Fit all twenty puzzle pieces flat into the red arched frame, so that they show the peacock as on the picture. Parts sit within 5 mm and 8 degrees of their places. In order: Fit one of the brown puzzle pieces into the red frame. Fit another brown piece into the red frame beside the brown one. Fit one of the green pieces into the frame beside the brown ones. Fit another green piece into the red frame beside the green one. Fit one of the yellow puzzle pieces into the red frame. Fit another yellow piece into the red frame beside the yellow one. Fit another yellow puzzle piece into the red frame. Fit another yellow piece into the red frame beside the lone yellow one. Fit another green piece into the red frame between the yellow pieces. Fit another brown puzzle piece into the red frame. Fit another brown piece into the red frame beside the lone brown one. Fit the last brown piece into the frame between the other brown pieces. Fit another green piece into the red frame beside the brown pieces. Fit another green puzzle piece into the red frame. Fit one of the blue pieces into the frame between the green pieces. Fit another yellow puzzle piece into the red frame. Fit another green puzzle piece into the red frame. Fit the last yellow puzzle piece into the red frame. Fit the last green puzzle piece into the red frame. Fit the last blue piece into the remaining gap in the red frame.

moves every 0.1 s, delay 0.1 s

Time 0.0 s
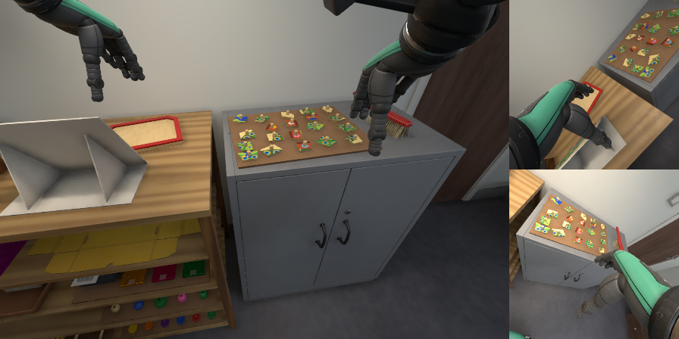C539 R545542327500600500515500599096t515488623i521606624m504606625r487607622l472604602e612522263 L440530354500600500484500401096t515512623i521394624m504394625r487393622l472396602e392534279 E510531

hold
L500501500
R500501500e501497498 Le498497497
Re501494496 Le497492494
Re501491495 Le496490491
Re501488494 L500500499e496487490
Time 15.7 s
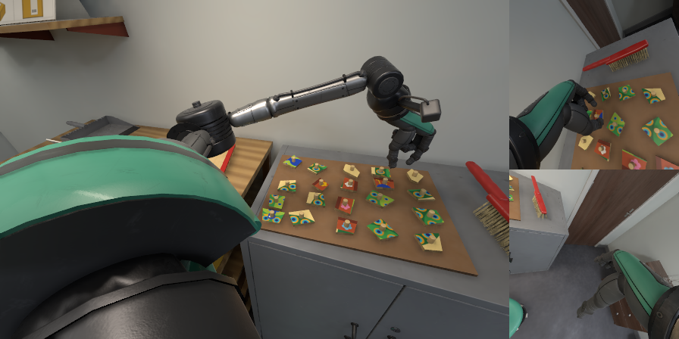C537 R602538200499600500586501552096t515488623i521606624m504606625r487607622l472604602e567533116 L579577350500600501400500493015t515474625i515432625m506457574r490460566l478461559e472546348 E560535

L464499480499533501500
L464499480499533500500
L464500480499533500500
L464501480499532501500
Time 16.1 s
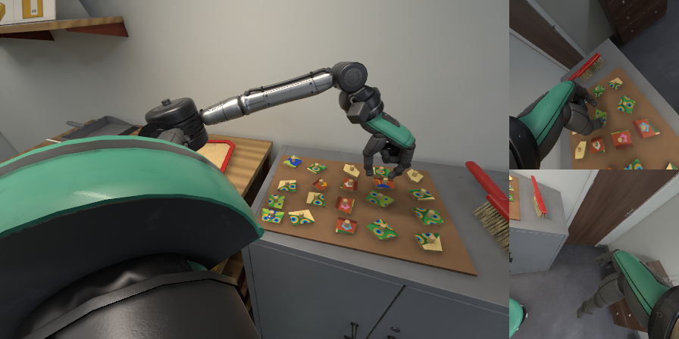C537 R602538200499600500586501552096t515488623i521606624m504606625r487607622l472604602e566533116 L564577341501600501409500540015t515474625i515432625m506457574r490460566l478461559e460544347 E560535

L465504480499531501500
L468510482499529501500
L479520489499519501500
L491529496499508501500
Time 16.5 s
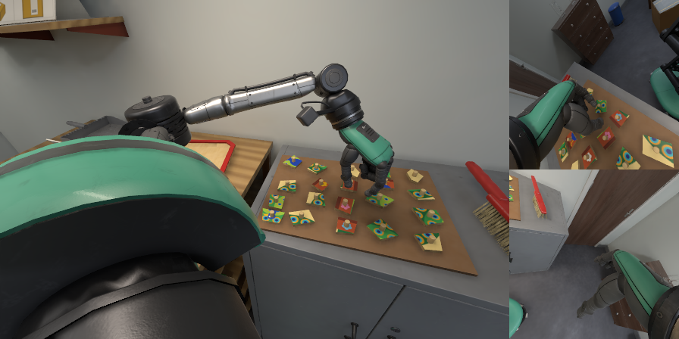C537 R602538200499600500586501552096t515488623i521606624m504606625r487607622l472604602e567533116 L551582334501600500431500572015t515474625i515432625m506457574r490460566l478461559e454542345 E560535

L498534499
L499533500500501500500
L500527500
L500521500
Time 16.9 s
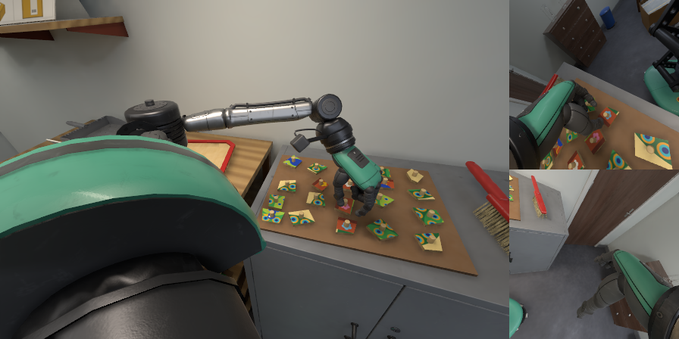C537 R602538200499600500586501552096t515488623i521606624m504606625r487607622l472604602e566533116 L550596334500600500432500574015t515474625i515432625m506457574r490460566l478461559e453544345 E560535

L500514499
L499508500
L500505500
L500503500
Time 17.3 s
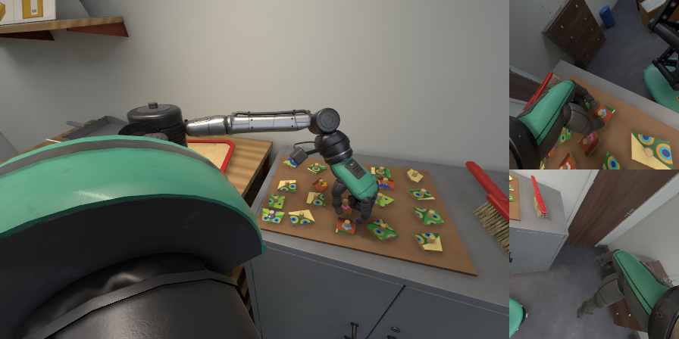C537 R602538200499600500586501552096t515488623i521606624m504606625r487607622l472604602e566533116 L550600334500600500432500574015t515474625i515432625m506457574r490460566l478461559e453545345 E560535

L500502500
hold
hold
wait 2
L501506500t500493500i499504500
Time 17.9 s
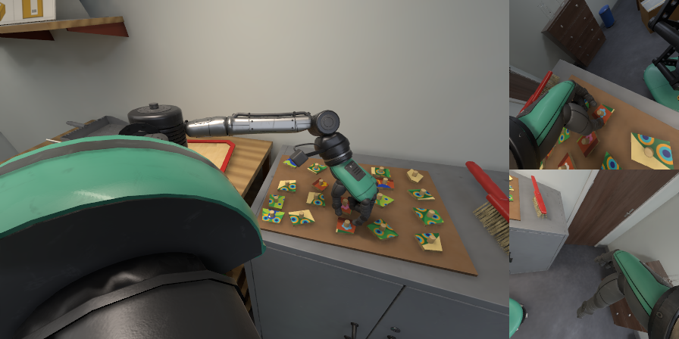C537 R602538200499600500586501552096t515488623i521606624m504606625r487607622l472604602e566533116 L550601334500600500432500574015t515474625i515432625m506457574r490460566l478461559e453545345 E560535

L503511499e504501501
L503512499t500494500i500504500
L501508500t500494500i500505500
L499505500t500495500
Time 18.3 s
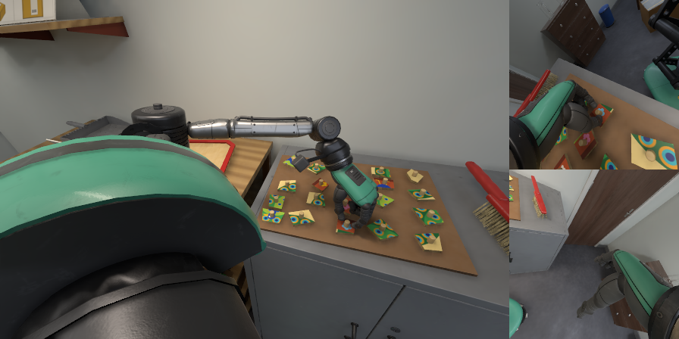C537 R602538200499600500586501552096t515488623i521606624m504606625r487607622l472604602e566533116 L551605334500600500432500574006t515467625i515436625m506457574r490460566l478461559e455546345 E560535

L500501500t500495500i501505500
Lt500494499i501505500
Lt500498499i500501500
Lt501494498i501505498m500500499r500500499l500499499
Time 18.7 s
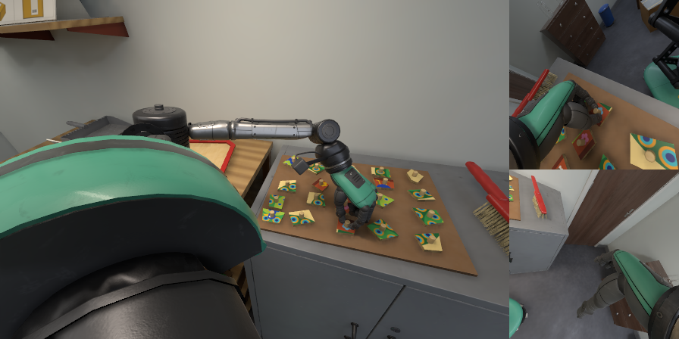C537 R602538200499600500586501552096t515488623i521606624m504606625r487607622l472604602e567533116 L551606334500600500432500574000t515464625i516440626m506457574r490460566l478461559e455546345 E560535

Lt501493498m500500497r500500497l501500497
Lt501492498i501506498l501500497
Lm500500497r500500497l501500497
L500499499m500500497r500500497
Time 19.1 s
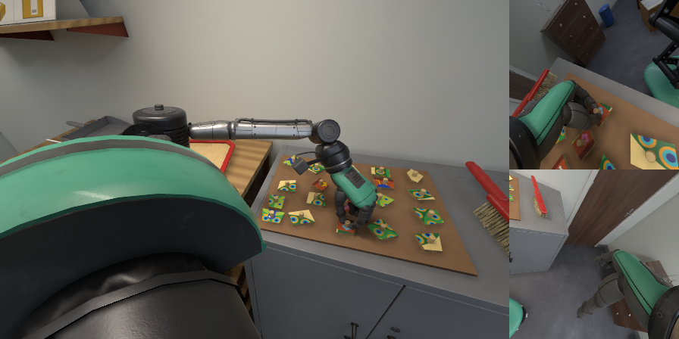C537 R602538200499600500586501552096t515488623i521606624m504606625r487607622l472604602e566533116 L551606334500600500432500574000t515463625i516440625m506457571r490460563l479461557e455546345 E560535

L500492499
L499482501500499500500m500500497r500499498l500499498
L496470503500496500500
L492465507500491500500
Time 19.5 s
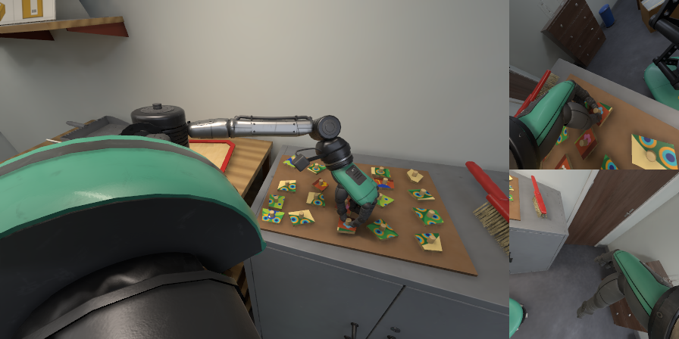C537 R602538200499600500586501552096t515488623i521606624m504606625r487607622l472604602e566533116 L551601334500600500431500573000t515463625i516440625m506456568r490460560l479460554e453544345 E560535

L484475514500481500500m500500499r500499499
L476491520499473501500
L472499522499469500500
L472500523500469500500
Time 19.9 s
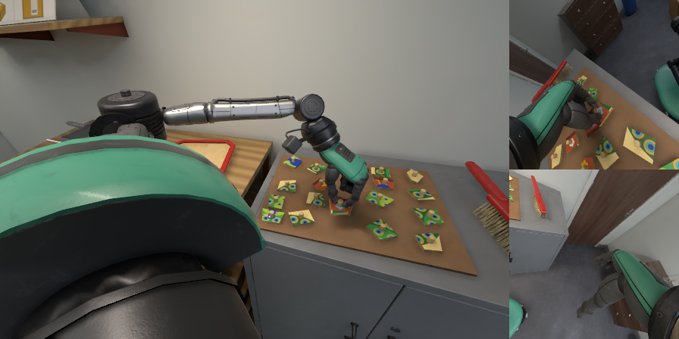C537 R602538200499600500586501552096t515488623i521606624m504606625r487607622l472604602e566533116 L543592341500600500412500548000t515463625i516440625m507456567r490459559l479460554e439533339 E560535

L472500523500469500500
L473499522500469500500
L473500522501469500500e478475477
L473500523501469500500
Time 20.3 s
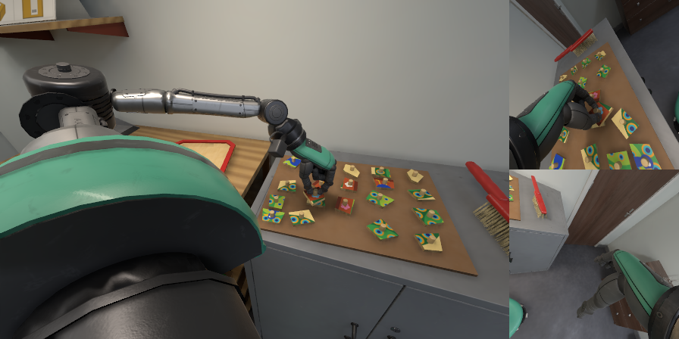C537 R602538200499600500586501552096t515488623i521606624m504606625r487607622l472604602e566533116 L531592351500600499400500502000t515463625i516440625m507456567r490459559l479460554e428520329 E560535

L472499523500469500500
L472499522500468500500
L473499522500468500500
L473500522500469500500e495486486
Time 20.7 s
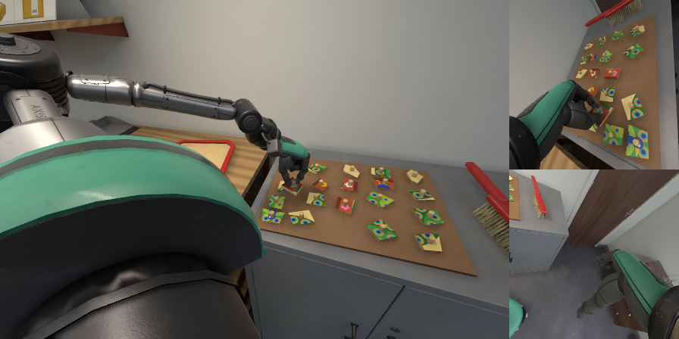C537 R602538200499600500586501552096t515488623i521606624m504606625r487607622l472604602e566533116 L519592361500600500410500456000t515463625i516440625m507456567r490459559l479460554e424510320 E560535

L473500523500469500500
L473499523500468500500
L472499524500468500500
L473500523501468500500
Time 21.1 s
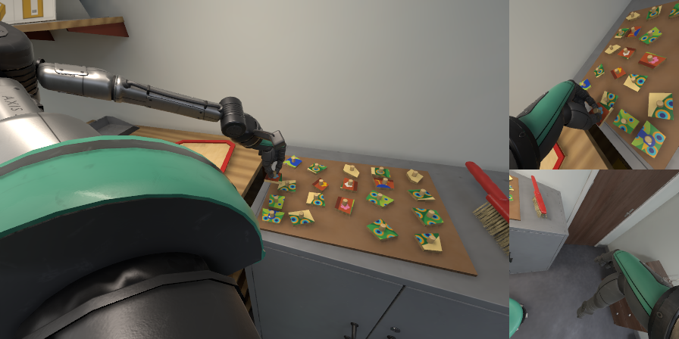C537 R602538200499600500586501552096t515488623i521606624m504606625r487607622l472604602e566533116 L507592371501600499440500420000t515463625i516440625m507456567r490459559l479460554e422508316 E560535

L473499523501468501500
L473499523500468501500
L473500523500468500500
L472500523500468500500
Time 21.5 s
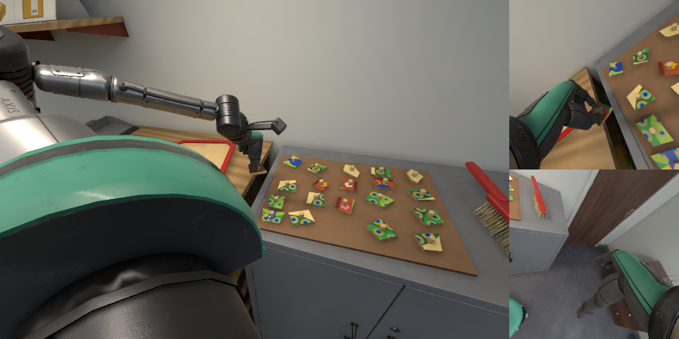C537 R602538200499600500586501552096t515488623i521606624m504606625r487607622l472604602e566533116 L495592381501600500484500401000t515463625i516440625m507456567r490459559l479460554e422509317 E560535

L472500523500468501500
L473500523500468501500
L474500522500468500500
L473500522500468500500
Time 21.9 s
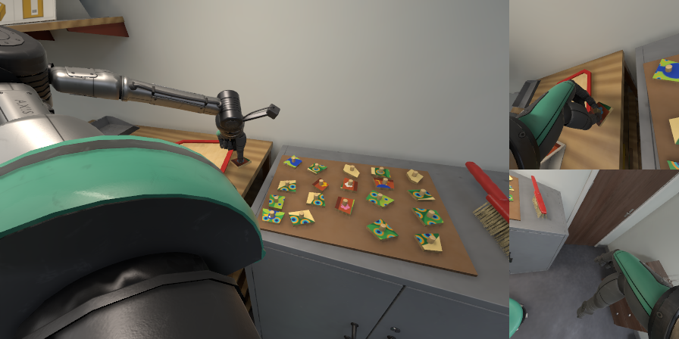C537 R602538200499600500586501552096t515488623i521606624m504606625r487607622l472604602e566533116 L483592391501600500532500405000t515463625i516440625m507456567r490459559l479460554e425512322 E560535

L473500522499469500500
L473500523500469501500
L473501523500469501500
L475504521500470500500
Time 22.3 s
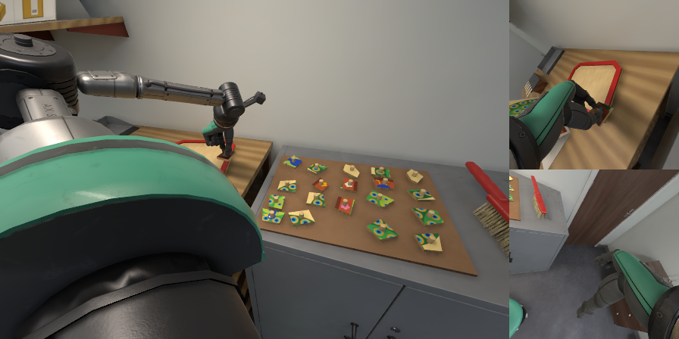C537 R602538200499600500586501552096t515488623i521606624m504606625r487607622l472604602e566533116 L470592401500600500572500430000t515463625i516440625m507456567r490459559l479460554e429517328 E560535

L483509514500480500500
L492514507500491501500
L498512502
L500509500
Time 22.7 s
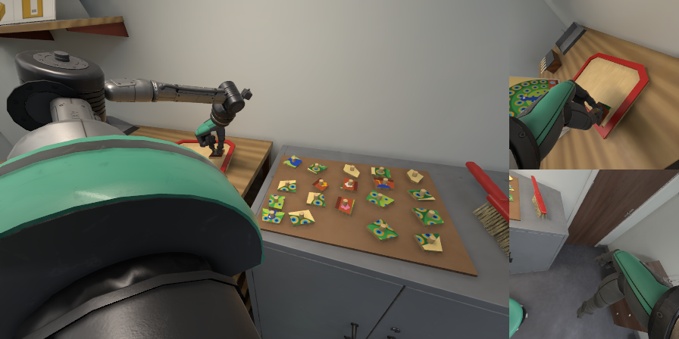C537 R602538200499600500586501552096t515488623i521606624m504606625r487607622l472604602e566533115 L464597406500600500587500451000t515463625i516440625m507456567r490459559l479460554e432521332 E560535

L500505499
L500503500
L500501500
hold
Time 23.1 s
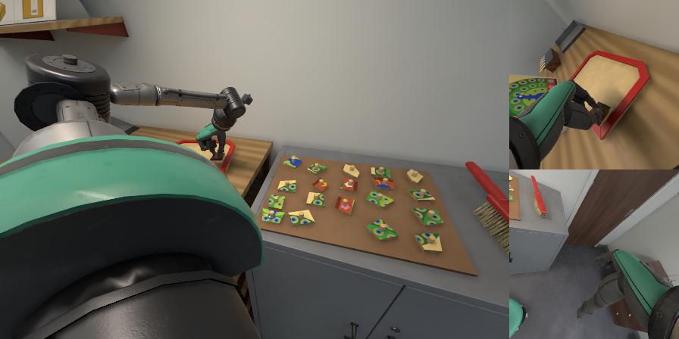C537 R602538200499600500586501552096t515488623i521606624m504606625r487607622l472604602e566533116 L464599406500600500587500450000t515463625i516440625m507456567r490459559l479460554e432522333 E560535

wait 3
L500500500
L499500500
L496500499500501499500t502493498
L493500498499502499500
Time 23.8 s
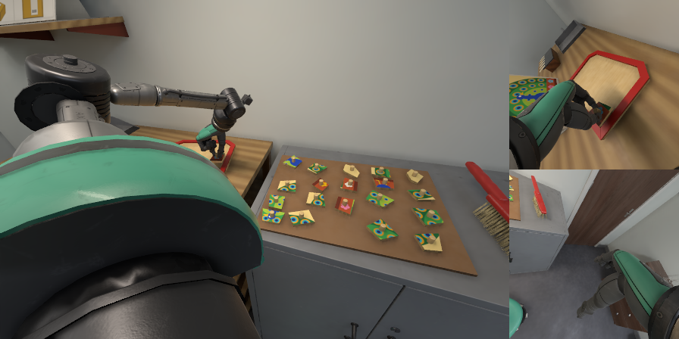C537 R602538200499600500586501552096t515488623i521606624m504606625r487607622l472604602e566533116 L463599406500600500586500450000t515463625i516440625m507456567r490459559l479460554e432521332 E560535

L493501498
L496503498
L499505499
L500506500
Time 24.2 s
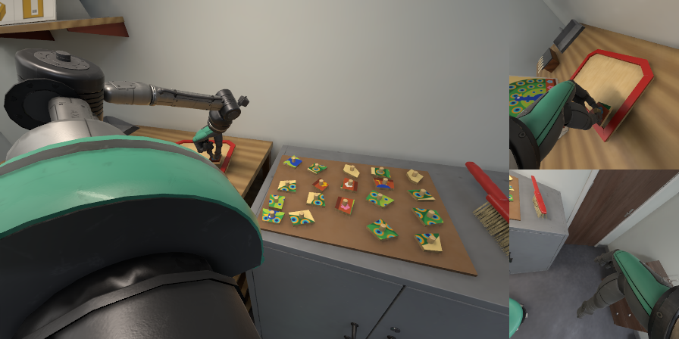C537 R602538200499600500586501552096t515488623i521606624m504606625r487607622l472604602e567533116 L462601405501600499586499449000t516463625i516440625m507456567r490459559l479460554e431520331 E560535

L500506500
L500506500
L500506500
L500506499
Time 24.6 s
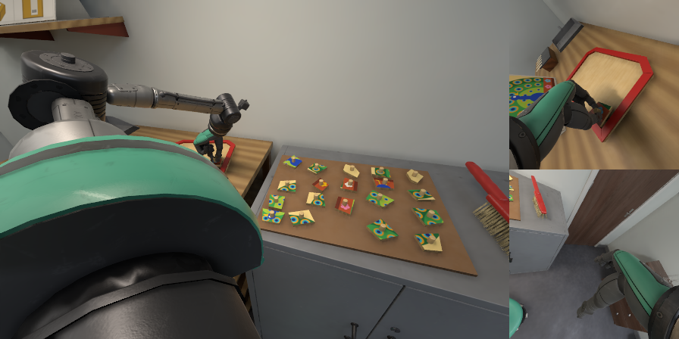C537 R602538200499600500586501552096t515488623i521606624m504606625r487607622l472604602e566533116 L462603405501600499586499449000t516463625i516440625m507456567r490459559l479460554e432521332 E560535

L501504498
L502503498
L501502498
L501502499
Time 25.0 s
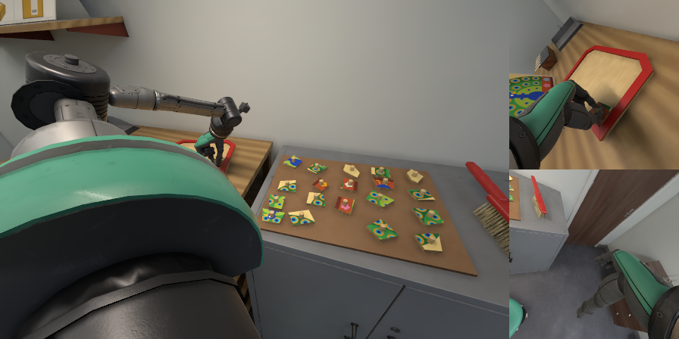C537 R602538200499600500586501552096t515488623i521606624m504606625r487607622l472604602e566533116 L462605404501600499586499449000t516463625i516440625m507456567r490459559l479460554e432521332 E560535

hold
L500501500
L500501500
hold
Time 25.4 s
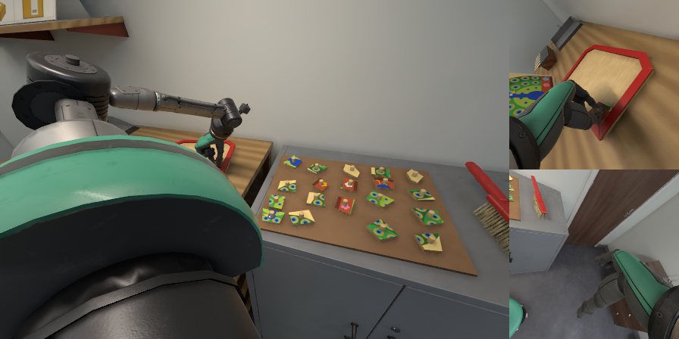C537 R602538200499600500586501552096t515488623i521606624m504606625r487607622l472604602e566533116 L462606404501600499586499449000t515463625i516440625m507456567r490459559l479460554e432522332 E560535

hold
Lt500497499i500503499
Lt501500500i500501500
Lt500501500i500499500
Lt500502500i500498500
Lt500502500i500498500
Lt501503500i500497500
L500499500t500510500i499491500m500500502r500500502l500500502
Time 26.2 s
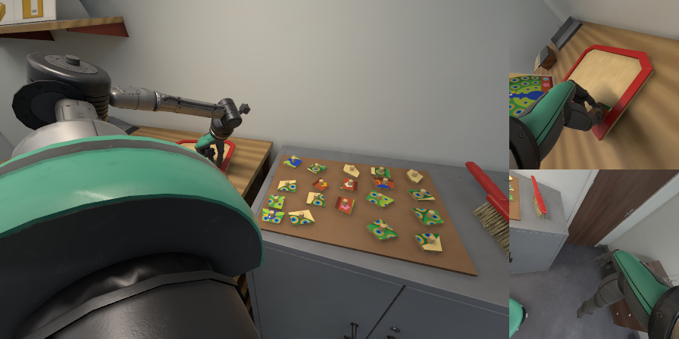C537 R602538200499600500586501552096t515488623i521606624m504606625r487607622l472604602e566533116 L462606404501600499586499449004t515465625i516438625m507456567r490459559l479460554e432522332 E560535

Li499490500r500502503l500501504
Li499494500m500500502r500502503
L500500500i500501500m500500502r500501503
Lm500500505l500500502
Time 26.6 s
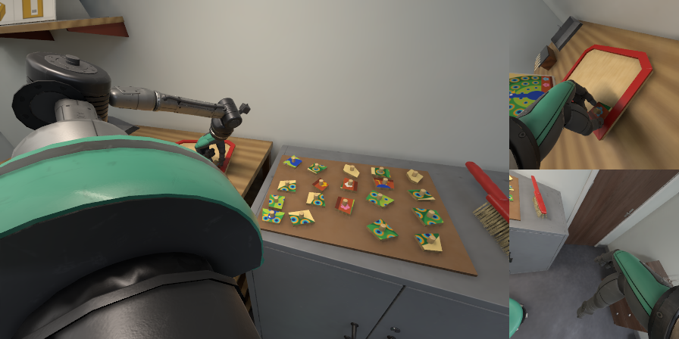C537 R602538200499600500586501552096t515488623i521606624m504606625r487607622l472604602e566533116 L462605404501600499586499449017t515474625i515429626m507456569r491460563l479461557e432522332 E560535

Li500503500m500500502r500500502
L500497500m500500502r500500502
L500493500m500500502
L501483499500501500500
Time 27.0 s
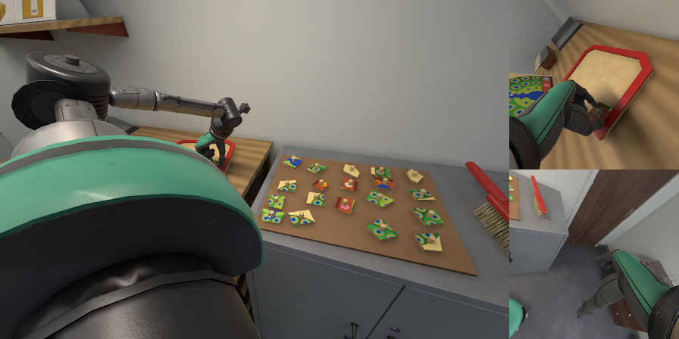C537 R602538200499600500586501552096t515488623i521606624m504606625r487607622l472604602e566533116 L462604404501600499586499449016t515474625i515432626m507457573r491460565l478461559e432521332 E560535

L503469498500502500500e492494492
L513466492500506500500
L529476482500513501500
L542488475500518501500
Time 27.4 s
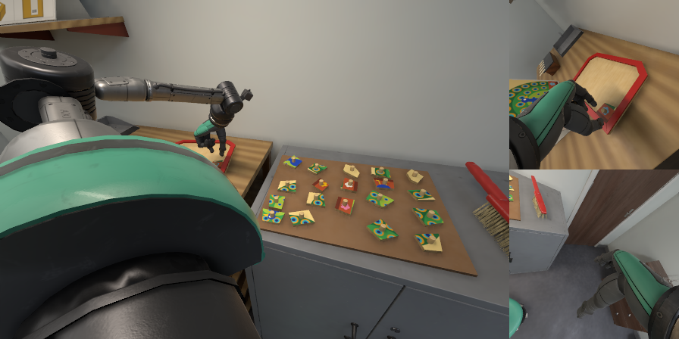C537 R602538200499600500586501552096t515488623i521606624m504606625r487607622l472604602e567533116 L469592401500600500580500440016t515474625i515432626m507457574r491460566l478461559e429518329 E560535

L547496474500521500500
L549500473500522500500
L548501472500521500500
L548500472500521500500
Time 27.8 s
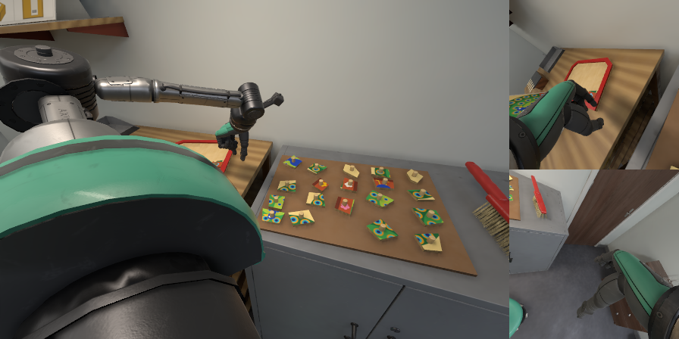C537 R602538200499600500586501552096t515488623i521606624m504606625r487607622l472604602e566533116 L490591389499600500557501418016t515474625i515432626m507457574r491460566l478461559e430519330 E560535

L548500472499522500500
L548501472499522500500
L548501473500521499500
L548501473500521499500
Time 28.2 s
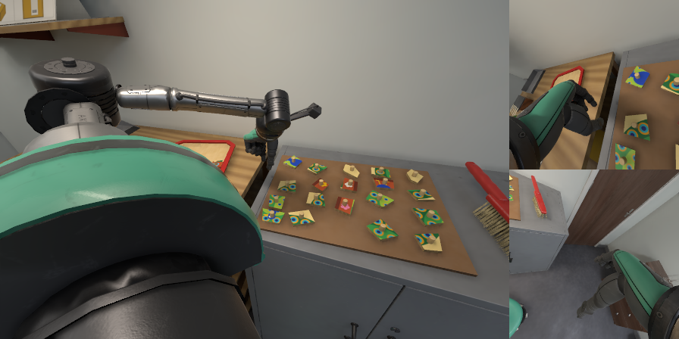C537 R602538200499600500586501552096t515488623i521606624m504606625r487607622l472604602e566533116 L511591377499600500528501404016t515474625i515432626m507457574r491460566l478461559e435525335 E560535

L548500472499521500500
L548500472499522500500
L548501473500522499500
L548501473500521499500
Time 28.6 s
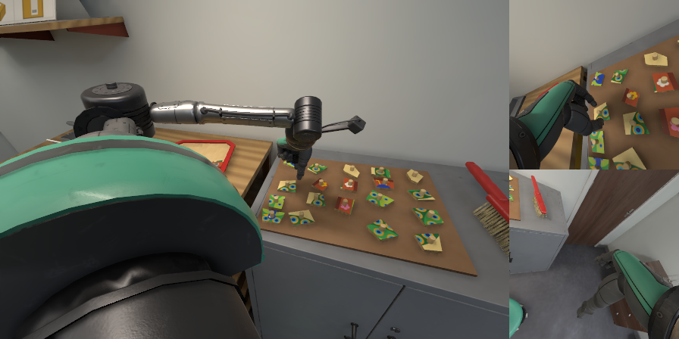C537 R602538200499600500586501552096t515488623i521606624m504606625r487607622l472604602e566533116 L532591365499600500495500400016t515474625i515432626m507457574r491460566l478461559e444537342 E560535

L548500472500521500500
L546503473500520500500e532527508
L542509476500519499500
L531513483500514499500
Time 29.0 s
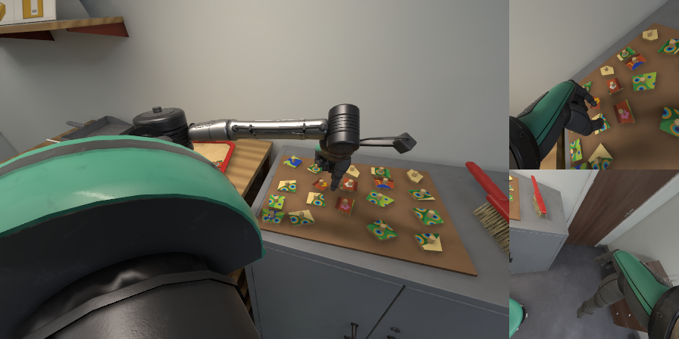C537 R602538200499600500586501552096t515488623i521606624m504606625r487607622l472604602e566533116 L552593353499600500465500406016t515474625i515432626m507457574r491460566l478461559e458550345 E560535

L514517492
L502516498500502500500
L499512500
L499507500
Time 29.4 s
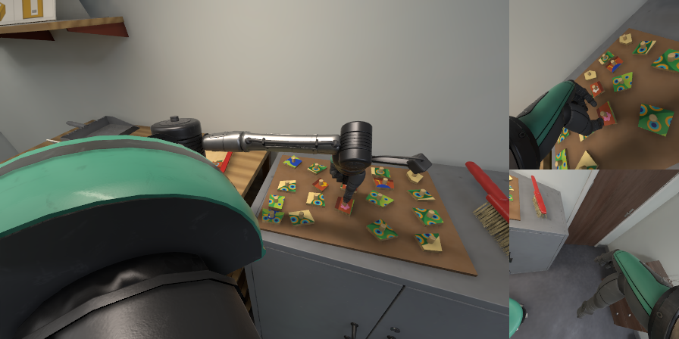C537 R602538200499600500586501552096t515488623i521606624m504606625r487607622l472604602e566533116 L556599351499600500459500409016t515474625i515432626m507457574r491460566l478461559e461553345 E560535

L500504500
L500502500
L500501500
hold
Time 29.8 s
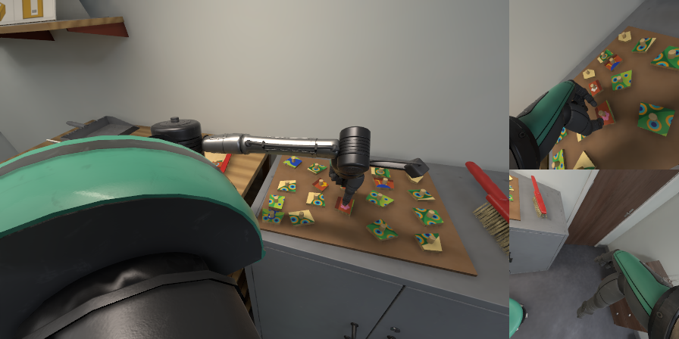C537 R602538200499600500586501552096t515488623i521606624m504606625r487607622l472604602e566533116 L556600351499600500459500409016t515474625i515432626m507457574r491460566l478461559e461553345 E560535

L500500500
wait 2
L500507501t500494500i500506500
L500513502
L500514502t500494500i500506500
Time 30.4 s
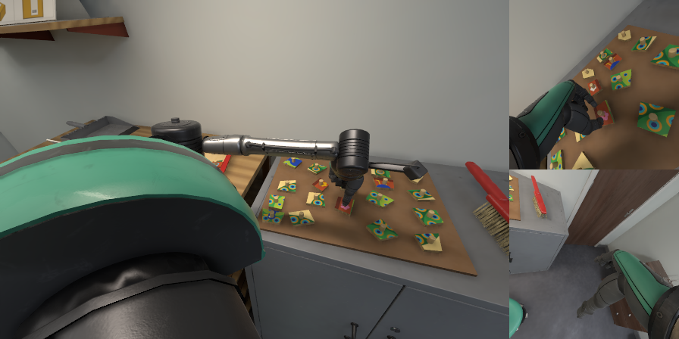C537 R602538200499600500586501552096t515488623i521606624m504606625r487607622l472604602e566533116 L556603351499600500459500409009t515470625i515436626m507457574r491460566l478461559e461554345 E560535

L500510501t500495500i501506500
L500505500t500495500i501506500
Lt500495500i501506500
Li501506500
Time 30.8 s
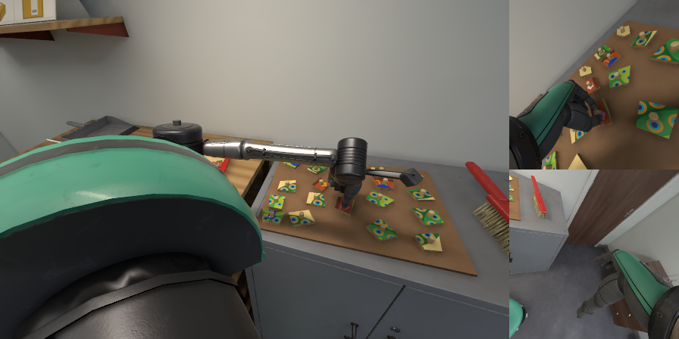C537 R602538200499600500586501552096t515488623i521606624m504606625r487607622l472604602e567533116 L556606352500600500459500409002t515466625i516441626m507457574r491460566l478461559e461555345 E560535

Lt500496498i500505498
Lt501493497i501507497m500500497r500499498l501500498
Lr500500497
Lt500491498i501508498m500500497l501500497
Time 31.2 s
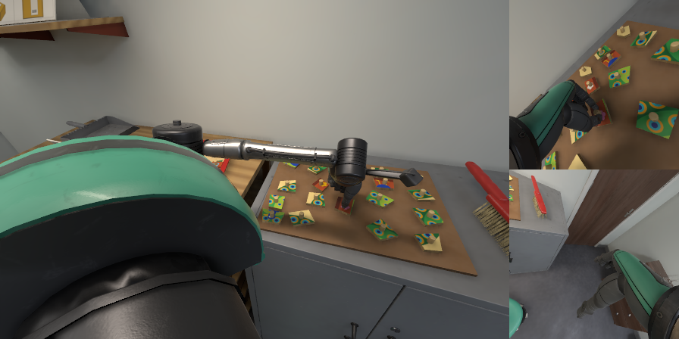C537 R602538200499600500586501552096t515488623i521606624m504606625r487607622l472604602e566533116 L556606352500600500459500409001t515466624i516443626m507456572r491460564l479461558e461555345 E560535

Lm500500497r500500497
L499500500
L499493500t501492498m500500497r499499498l500499498
L499483500
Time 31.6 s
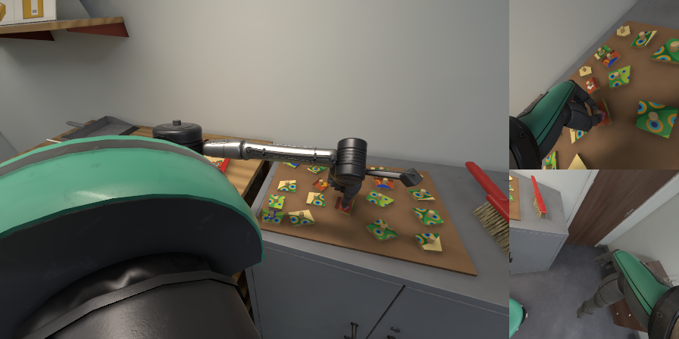C537 R602538200499600500586501552096t515488623i521606624m504606625r487607622l472604602e566533116 L556605351499600500459500409001t515465625i516443626m507456569r490460561l479460555e460554345 E560535

L497469502500498499500
L491463504500495500500m500500499r500499499
L475473512499487500500
L461487520499480500500
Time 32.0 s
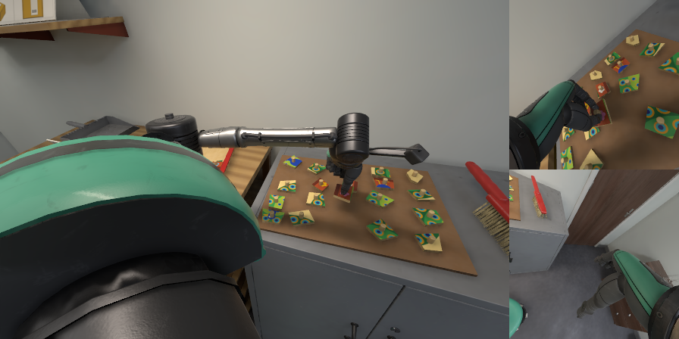C537 R602538200499600500586501552096t515488623i521606624m504606625r487607622l472604602e566533116 L550592354500600500469500405001t515465625i516443626m507456567r490459560l479460554e457549345 E560535

L453496525500476500500
L451498526500475500500
L451499525500475500500
L452499525500476500500
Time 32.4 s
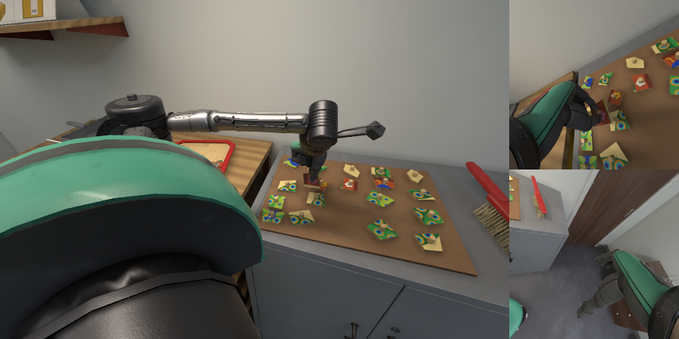C537 R602538200499600500586501552096t515488623i521606624m504606625r487607622l472604602e567533116 L530591365501600500505500400001t515465625i516443626m507456567r490459560l479460554e444537342 E560535

L452499525500476501500
L452499525500475501500
L452500525500475501500
L452500525500475500500
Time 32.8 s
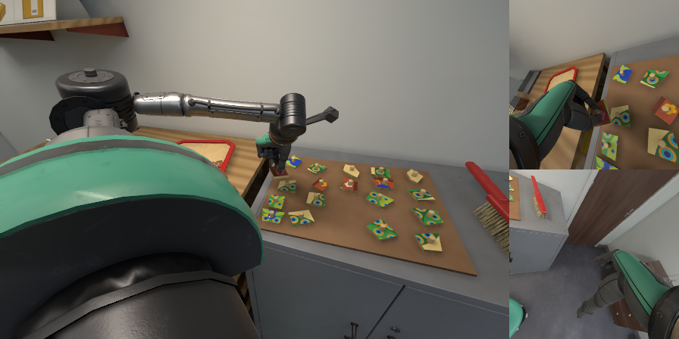C537 R602538200499600500586501552096t515488623i521606624m504606625r487607622l472604602e566533116 L508591376501600500541500409001t515465625i516443626m507456567r490459560l479460554e436525336 E560535

L452499525500475500500e488488489
L452499525500476501500
L452499524500476501500
L452499524500475500500
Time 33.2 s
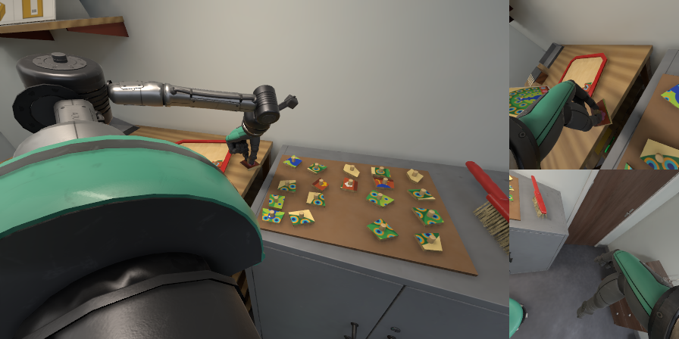C537 R602538200499600500586501552096t515488623i521606624m504606625r487607622l472604602e566533116 L487591387501600500572500430001t515465625i516443626m507456567r490459560l479460554e431520331 E560535

L452499525500475500500
L452500525500476501500
L452500525500476501500
L453500525500475500500
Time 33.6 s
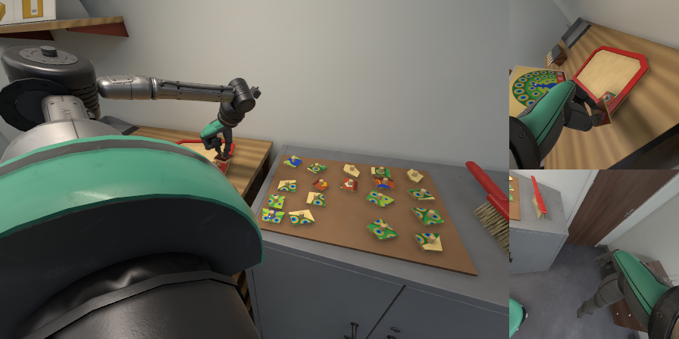C537 R602538200499600500586501552096t515488623i521606624m504606625r487607622l472604602e566533116 L466591398501600500592499461001t515465625i516443626m507456567r490459560l479460554e430519330 E560535

L454502524501476500500
L458506522501479501500
L474511514500486501500
L490515505
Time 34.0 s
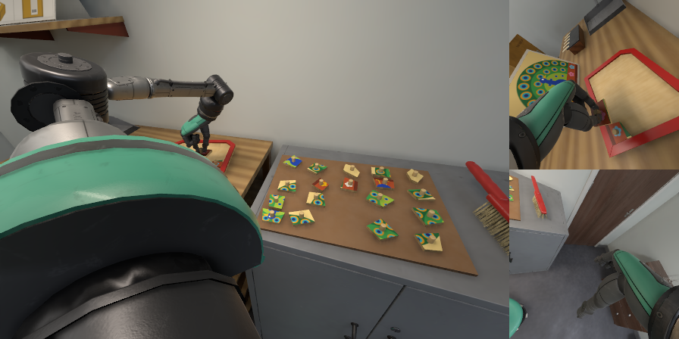C537 R602538200499600500586501552096t515488623i521606624m504606625r487607622l472604602e567533116 L449594406501600500600499491001t515465625i516443626m507456567r490459560l479460554e432522333 E560535

L499513501
L501508500
L501504499
L500503499
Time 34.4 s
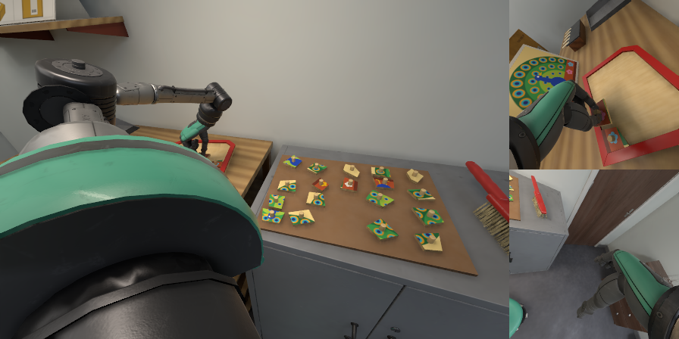C537 R602538200499600500586501552096t515488623i521606624m504606625r487607622l472604602e566533116 L449598407500600500600500492001t515465625i516443626m507456567r490459560l479460554e433524334 E560535

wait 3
L500500500
hold
hold
L501504500501498500500
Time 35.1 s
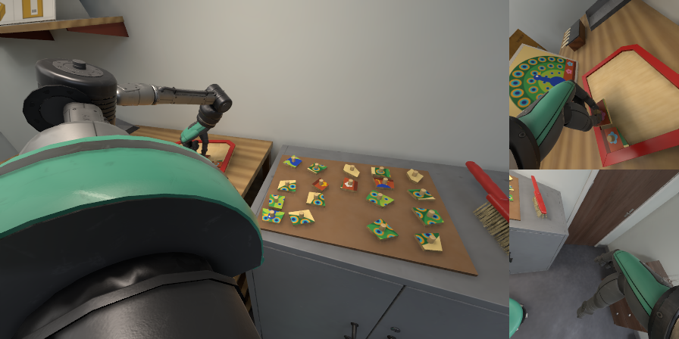C537 R602538200499600500586501552096t515488623i521606624m504606625r487607622l472604602e567533116 L449599407500600500600500491001t515465625i516443626m507456567r490459560l479460554e433524334 E560535

L502508500502497501500
L502509500
L501507500
L500506500
